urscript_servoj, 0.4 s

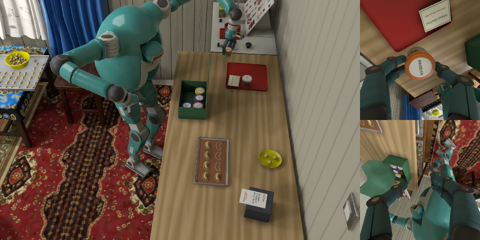R joints 108 114 -105 105 142 -78 145, 335 -381 252, -3 61 -79, -79 -50 -35, 52, tips 0 -35 146, 12 34 147, -12 34 147. L joints 78 92 -73 104 -71 77 -66, 417 373 155, -5 -17 -98, -5 -98 17, 52, tips 0 35 145, 12 -35 147, -12 -34 147. Torso joints 475. Base. Camera 1277 -1428 1573, -39 58 -71, 83 55 0
servoj([1.8886, 1.9830, -1.8303, 1.8400, 2.4871, -1.3646, 2.5245]) # right
rq_move(150) # right
set_thumb([0.000, -0.035, 0.146]) # right
set_index([0.012, 0.034, 0.147]) # right
set_middle([-0.012, 0.034, 0.147]) # right
servoj([1.3672, 1.6004, -1.2728, 1.8067, -1.2458, 1.3452, -1.1446]) # left
rq_move(150) # left
set_thumb([0.000, 0.035, 0.145]) # left
set_index([0.012, -0.035, 0.147]) # left
set_middle([-0.012, -0.034, 0.147]) # left
set_torso([0.475])
set_base([0.000, 0.000, 0.0000])

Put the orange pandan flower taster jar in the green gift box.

servoj([1.8922, 1.9874, -1.8266, 1.8424, 2.4860, -1.3672, 2.5271]) # right
rq_move(149) # right
servoj([1.4265, 1.6667, -1.3300, 2.1565, -1.1819, 1.3086, -0.8760]) # left
rq_move(180) # left
set_thumb([0.000, 0.025, 0.144]) # left
set_index([0.012, -0.026, 0.146]) # left
set_middle([-0.012, -0.026, 0.146]) # left
set_torso([0.474])
